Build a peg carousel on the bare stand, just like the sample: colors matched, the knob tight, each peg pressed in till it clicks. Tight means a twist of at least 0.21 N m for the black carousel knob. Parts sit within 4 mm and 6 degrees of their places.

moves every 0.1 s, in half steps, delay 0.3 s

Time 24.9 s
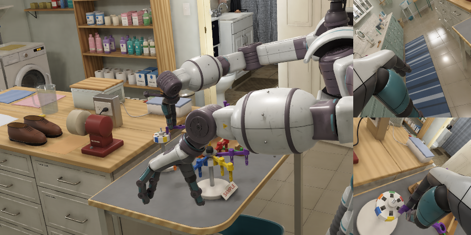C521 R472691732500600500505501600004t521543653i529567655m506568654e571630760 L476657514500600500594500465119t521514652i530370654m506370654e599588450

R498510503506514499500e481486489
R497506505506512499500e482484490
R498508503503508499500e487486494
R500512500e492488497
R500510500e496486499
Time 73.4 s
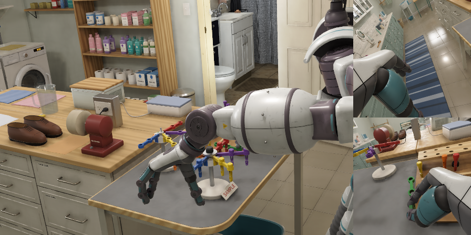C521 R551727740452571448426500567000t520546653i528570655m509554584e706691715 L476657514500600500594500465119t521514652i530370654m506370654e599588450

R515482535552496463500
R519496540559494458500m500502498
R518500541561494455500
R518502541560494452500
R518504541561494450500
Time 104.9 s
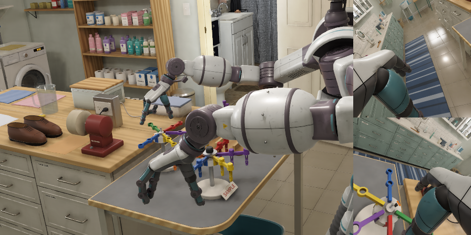C521 R456687744495600501409496459086t521486652i522630653m508554593e591656762 L476657514500600500594500465119t521514652i530370654m506370654e599588450

R532508524500488500500t500504501i499488502
R557514547500478500500t500507502i500486502
R579518562501470498500t500510501i500488500
R596520576499464497500t500511501i500490500
R601522580499460497500t500511500i500490500
R601524580499460497500t500510500i500490494
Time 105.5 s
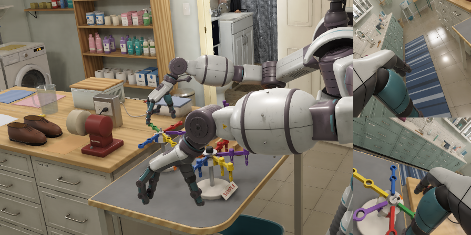C521 R462689748495600501413496451076t521490653i521618655m508555593e596656764 L476658514500600500594500465119t521514652i530370654m506370654e599588450

R599526578501460496500t500510499i502489488
R597532577501460496500t500509499i503490484
R597540577501462496500t500508494i503491486e539484517
R595552573501464496500t501510487i501497492e534488514
R592556574501464496500t502511482i500497497e528492509
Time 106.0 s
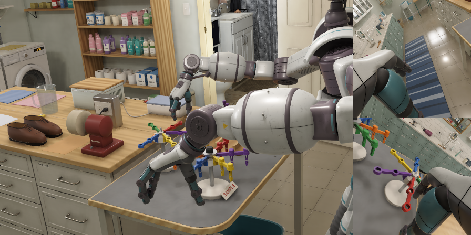C521 R487694768496600501433498425049t521507654i522599649m508555593e612654771 L476657514500600500594500465119t521514652i530370654m506370654e599588450

R592566571499464494500t502510486i500499500e520498506
R589564569499464494500t501504492
R585560567501466496500t500502497
R580554563499468497500t500500501
R563544549499476497500t500501502i501496499m500500499
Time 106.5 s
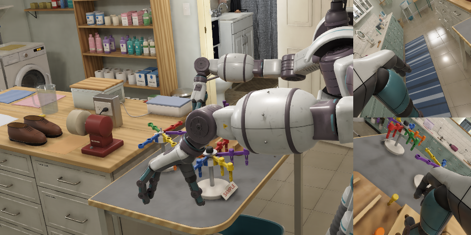C521 R511707787498600500461499408028t524524636i525590635m508555593e621652774 L476657514500600500594500465119t521514652i530370654m506370654e599588450

R543532532502482497500t500499500i500499500m500499500
R521516515t500502499
R507504505t500501498
Rt500501499i500501500
Rm500501500
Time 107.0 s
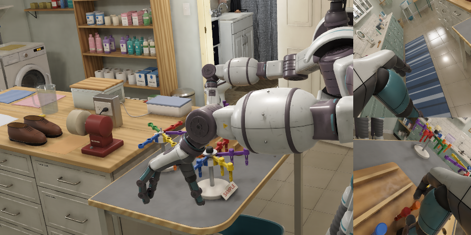C521 R529719801499600499484499401025t524526635i525588635m508555592e623652775 L476657514500600500594500465119t521514652i530370654m506370654e599588450

R500502500t500501500i500498500
R500512500t500505500i500495500
R500522500
R500526500t500504500i501495500
R500520500t500502500i501495500
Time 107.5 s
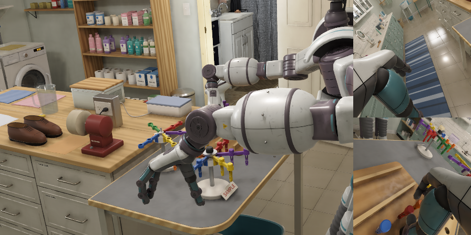C521 R529720801500600500485500401024t524527633i525589635m508554593e623652775 L476657514500600500594500465119t521514652i530370654m506370654e599588450

R502510501t500502500i501495500
Rt500502500i500495500
R500500500t500503500i500495500
R498500499498500499500t500504500i500495500
Rt500504500i501495500
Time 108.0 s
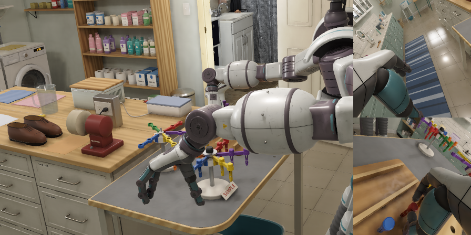C521 R530724801500600500485500401015t524532633i526581635m508555593e622653774 L476657514500600500594500465119t521514652i530370654m506370654e599588450

Rt500504500i501495500
Rt500500499i500499499
Rt500503498i500497498m500500497
Rt501506497i501494496m500499496
Rt501507497i501493496
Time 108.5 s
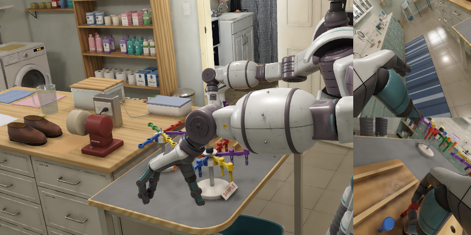C521 R529724801500600499485499401007t524537634i527574636m509555593e622653774 L476657514500600500594500465119t521514652i530370654m506370654e599588450

R500488500t501508498i502492497m500500496
R500474500m500500496
R502448501i501492497m500500496
R502430501m500500496
R501416503e515466517
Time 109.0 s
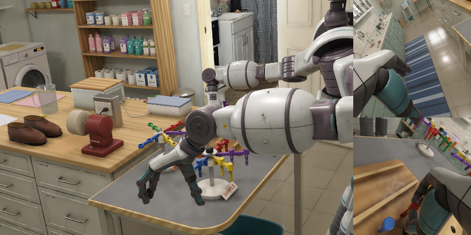C521 R529724801501600499485499401006t524538632i527574635m509554589e622653774 L476657514500600500594500465119t521514652i530370654m506370654e599588450

R498416499500500500500m500500496e510464517
R489418492500508500500
R473424479500520500500m500501497
R451434461498540499500
R433440446498556499500
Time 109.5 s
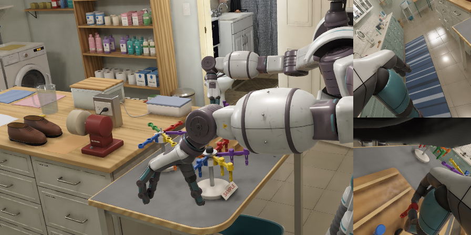C521 R530706801500600500485500401006t524538633i527573635m509554583e625647777 L476657514500600500594500465119t521514652i530370654m506370654e599588450

R419448434500568500500
R412450427500574500500
R409452424499576502500
R409452424499576504500e502498501
R409456424501576503500
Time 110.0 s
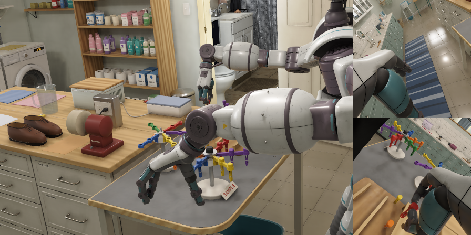C521 R516690791502600501450501413006t524538633i527573635m509555580e628644779 L476657514500600500594500465119t521514652i530370654m506370654e599588450

R409460424501576503500
R407476423501576503500
R408488426502576504500
R411502428502574504500
R418510433502568504500
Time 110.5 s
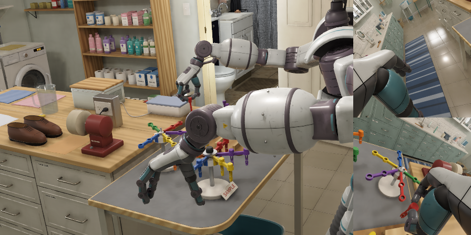C521 R494678772503600500407502463006t524538633i527573635m509555580e625645778 L476657514500600500594500465119t521514652i530370654m506370654e599588450

R437516447503552502500
R456514465503536502500
R479508485502520501500
R495506494
R500502500
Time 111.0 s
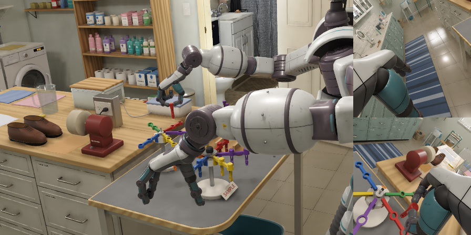C521 R473678755501600499402501522006t524538633i527573635m509555580e607652771 L476658514500600500594500465119t521514652i530370654m506370654e599588450

R500502500502498501500
hold
hold
R508508498501500503500
R516516499501500506500
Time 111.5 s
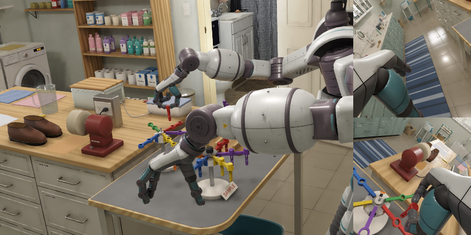C521 R470679753500600499405500530006t524538633i527573635m509555580e604653769 L476657514500600500594500465119t521514652i530370654m506370654e599588450

R521526498502500508500
R518530498500500510500
R511542498
R504548498
R497556498
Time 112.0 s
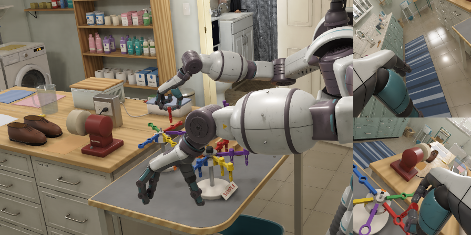C521 R472682752496600501405496530006t524538633i527573635m509555580e609655769 L476657514500600500594500465119t521514652i530370654m506370654e599588450

R497560498
R499546497
R501528498
R500510500
hold
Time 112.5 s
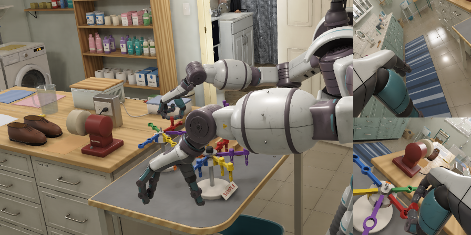C521 R473695752494600500405494529006t524538633i527573635m509555580e613660768 L476657514500600500594500465119t521514652i530370654m506370654e599588450

hold
hold
R500502500t501504499i501496498
Rt501500500i500499500
Rt500499500i500501500
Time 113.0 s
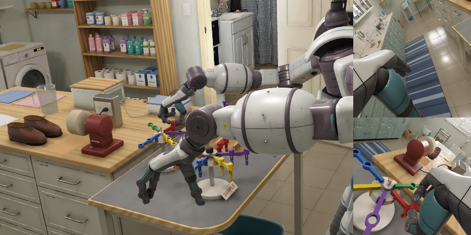C521 R473698752494600500405494529006t524538633i527573635m509555580e613662767 L476657514500600500594500465119t521514652i530370654m506370654e599588450

hold
Rt500499500i500501500
Rt500499500i500501500
Rt500494500i499505499m500500501
Rt500491500i499511499m500499506
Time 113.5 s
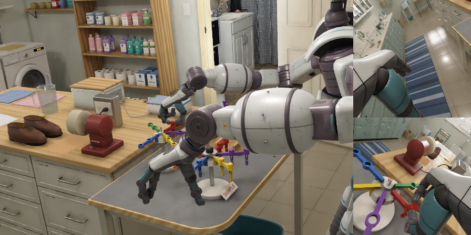C521 R473699752494600500405494529008t524536633i527575636m509555580e614662767 L476657514500600500594500465119t521514652i530370654m506370654e599588450

R500490500t500490500i499512499m500498509
R500478500t499491503i498512500m500499509
R500456500t497491509i498510505m500500507e495480511
R500444500t495491513i497509510m500501504e491474513
R500444500t498496508i498506509
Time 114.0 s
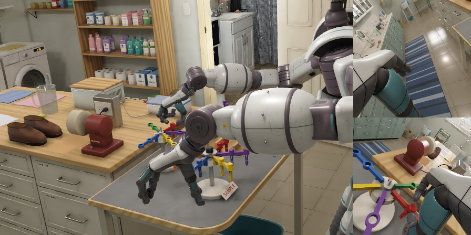C521 R473698752494600500405494529022t524527633i526585635m509554585e613662767 L476657514500600500594500465119t521514652i530370654m506370654e599588450

R500458500t499500501m500500501
R500478500t501501498i500501501m500500501
Rt500500499
Rt501499500
hold
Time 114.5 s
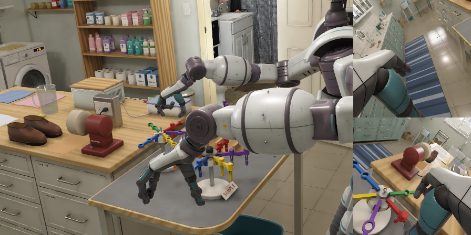C521 R473686752494600500405494530038t521518645i522598645m509554592e612657769 L476657514500600500594500465119t521514652i530370654m506370654e599588450

hold
Rt501497502i500504503m500500505
Rt504488507i503514509m499502525
Rt500478509i504520509m498527550
Rt494476505i509524504m500567553
Rt498483502i507513501m502564534
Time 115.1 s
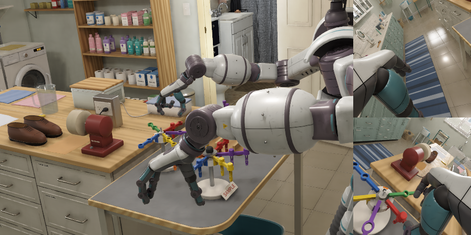C521 R473685752494600500405494530042t522516645i522601647m509554596e612657769 L476657514500600500594500465119t521514652i530370654m506370654e599588450

Rt502491500i506505501m503546511
Rt502496500i503503500m501521500
Rm500510499
hold
R503500502t499502501i500497501m500499500
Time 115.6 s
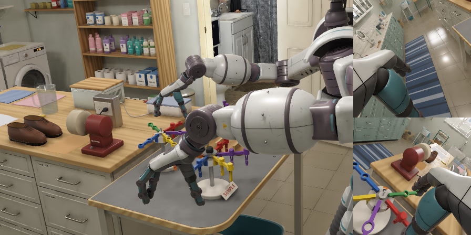C521 R473686752494600500405494530117t522488652i532627654m509623655e612657769 L476657514500600500594500465119t521514652i530370654m506370654e599588450

R516504511t500506501i500493501m500494500
R537510523t500509501i500490501m500491500
R568518542498498499500t500511501i500490500m500489500
R595522559498496499500t500510500i501490499m500489500
R613526572499496497500t500507500i500490499m500489500
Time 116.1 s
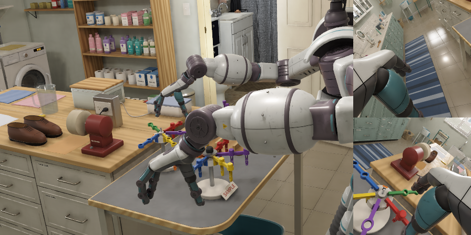C521 R475686753494600500405494530114t521490653i533623655m509626654e613656770 L476658514500600500594500465119t521514652i530370654m506370654e599588450

R620530573499496497500i500490500m500489500e630442537
R620530573499496497500t500501498i500490500m500489500e631426532
R621530574499496497500t500505499i500490500m500489500
R621530574498496499500t500508500i500489500m500489500
R621534574498496499500t500510500i500489500m500489500
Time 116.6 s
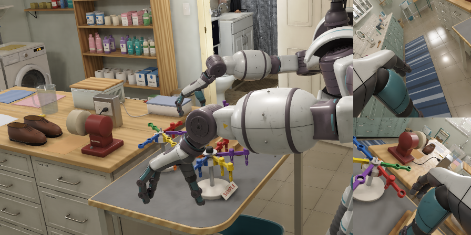C521 R501692769495600500404495527085t522502653i533607655m509609654e639649778 L476657514499600500594501465119t521514652i530370654m506370654e599588450

R621532574499496497500t500511500i500489500m500489500
R621528574499494497500t500511500i500495500m500495500
R621530574498494496500t500511500i500497500m500495500
R620530573t500511500
R618532572499496497500t500501500i500497500m500497500
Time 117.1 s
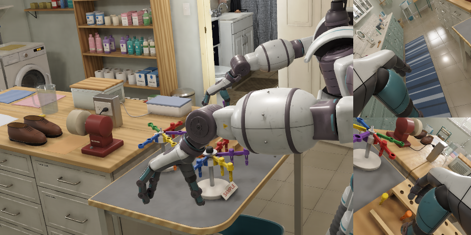C521 R532700788497600501403497523055t522515653i533590655m509591655e668623783 L476657514499600500594501465119t521514652i530370654m506370654e599588450

R615530570499496497500t500499500i500499500m500499500
R605528566t500501500
R596524562498498499500t500502500
R589524557498496499500t500501500m500501500
R587524553499496497500t500503500
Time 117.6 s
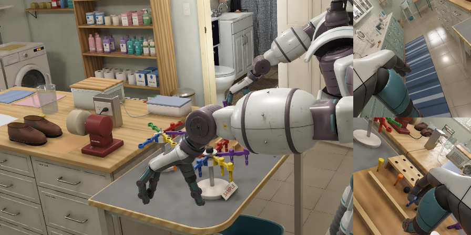C521 R562708806499600500402498518044t522523653i533587655m509588654e680593782 L476657514500600500594500465119t521514652i530370654m506370654e599588450

R587524550499496497500t500504500i500498500m500499500
R574520544t500501500i500501500m501500500
R554516535500498500500t499501500i500501500m501500500
R531512519m500501500
hold
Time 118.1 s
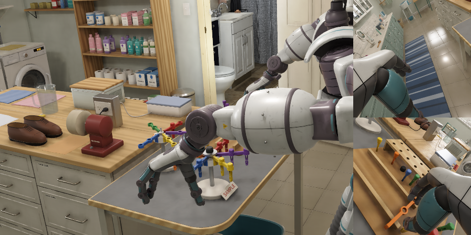C521 R585714820500600500401500516040t522527653i533587655m509588654e686586779 L476657514500600500594500465119t521514652i530370654m506370654e599588450

hold
hold
R499512502499498497500t500501500i500499500m500499500
R499522502t500505500i500496500m500495500
R499528502i500495500
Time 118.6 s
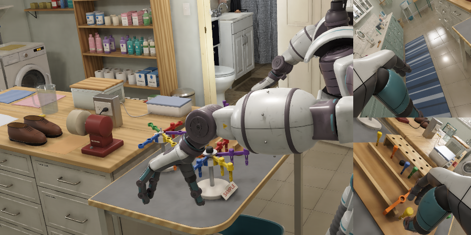C521 R590715824500600500401500516041t521527653i533588655m509589655e689588778 L476657514500600500594500465119t521514652i530370654m506370654e599588450

R499522502t500505500i500495500m500495500
Rt500504500i500495500m500495500
Rt500504500i500495500m500495500
R500498500t500504500i500495500m500495500
Rt500504500i500495500m500495500
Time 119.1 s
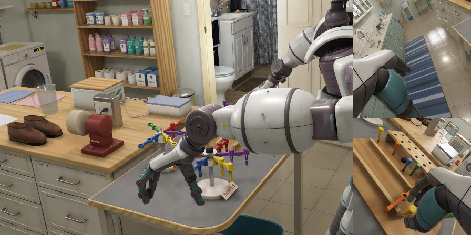C521 R590721824501600499401501515030t521533653i533583655m509583655e687591779 L476657514500600500594500465119t521514652i530370654m506370654e599588450

Rt500504500i500495500m500495500
Rt500504500i500495500m500495500
Rt500504500i500495500m500495500
Rt500499500i500495500m500500499
Rt500499500i500494500
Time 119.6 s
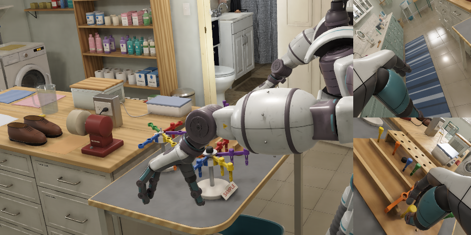C521 R590720824501600500401501515016t522538653i534575655m509575655e687591779 L476657514500600500594500465119t521514652i530370654m506370654e599588450

R500500500t500502499i500499499m500498499
R500488500t500509498i500499499m500496499
R500472500t501512497i499498499m500494499
R498448499t501512497i499496498
R493432493500498500500i499495498
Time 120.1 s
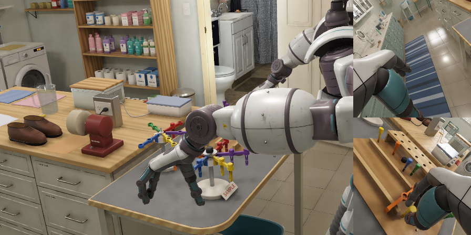C521 R590720824501600500401501515014t521538653i534570655m509574654e687591779 L476657514500600500594500465119t521514652i530370654m506370654e599588450

R474428477m499494497
R452436457500496500500
R426452434500494500500
R408462419500492500500t501512497i499495499m500493498
R399466410498492499500m500493497
